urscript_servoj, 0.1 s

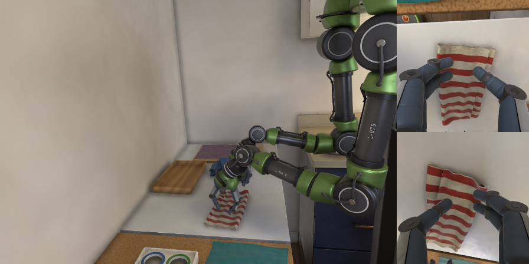R joints 1 -14 116 11 -58 164, 463 -205 76, 9 2 -100, -97 -22 -10, 32, tips 0 -25 145, 12 24 146, -12 24 147. L joints -31 -1 103 -19 -60 -154, 497 11 76, 11 -2 -99, 98 -15 11, 30, tips 0 24 145, 12 -23 147, -12 -23 146. Torso joints 687. Base. Camera 355 928 644, 22 -94 -27, -97 -21 -9
servoj([0.0133, -0.2358, 2.0211, 0.2003, -1.0125, 2.8622]) # right
rq_move(190) # right
set_thumb([0.000, -0.025, 0.145]) # right
set_index([0.012, 0.024, 0.146]) # right
set_middle([-0.012, 0.024, 0.147]) # right
servoj([-0.5434, -0.0107, 1.7986, -0.3242, -1.0411, -2.6963]) # left
rq_move(193) # left
set_thumb([0.000, 0.024, 0.145]) # left
set_index([0.012, -0.023, 0.147]) # left
set_middle([-0.012, -0.023, 0.146]) # left
set_torso([0.687])
set_base([0.000, 0.000, 0.0000])

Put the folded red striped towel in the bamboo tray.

servoj([-0.0061, -0.2646, 2.0713, 0.1585, -1.1069, 2.8991]) # right
set_thumb([0.000, -0.026, 0.145]) # right
set_index([0.012, 0.025, 0.147]) # right
servoj([-0.5580, -0.0356, 1.8550, -0.2858, -1.1574, -2.7112]) # left
rq_move(194) # left
set_thumb([0.000, 0.024, 0.146]) # left
set_middle([-0.012, -0.023, 0.147]) # left
set_base([0.000, 0.000, 0.0001])
